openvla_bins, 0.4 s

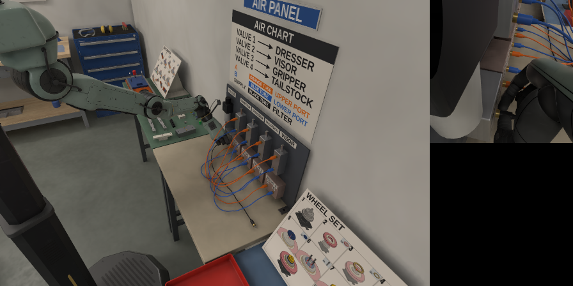R 64 -8 1418, 41 57 71, 32 64 -70, 0, tips 17 43 128, 25 67 131, 8 54 76, -13 52 68. Base. Camera 889, 1 -80 -60

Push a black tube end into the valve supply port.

127 129 128 128 128 128 2 122 113 134 126 142 136 128 128 128 128 128 128 128 128 128
